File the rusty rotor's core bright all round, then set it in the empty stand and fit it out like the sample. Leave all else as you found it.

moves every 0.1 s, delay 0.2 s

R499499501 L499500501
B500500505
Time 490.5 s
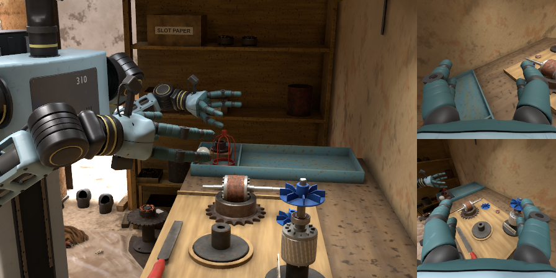C516 R488552439568521571571506430112t519434631i519566631m481566631r481434631e385581405 L514576591590507456456528415112t519566631i519434631m481434631r481566631e400600585

B500499518
B500499535
B500498551
B499498562
B499497568
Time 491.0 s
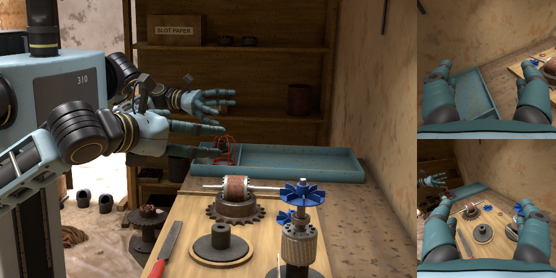C516 R495552447561520576577506437112t519434631i519566631m481566631r481434631e396581404 L507576601593507464464528411112t519566631i519434631m481434631r481566631e394600585

B500497568
B500497564
B500498555
B500499541
B500499524
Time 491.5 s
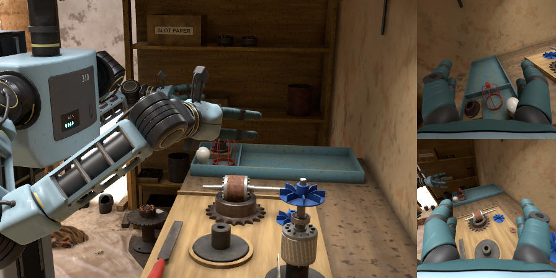C516 R509552471542521589590506456112t519434631i519566631m481566631r481434631e423581406 L485576624599507487485528405112t519566631i519434631m481434631r481566631e379600582

hold
hold
R499500499
hold
hold
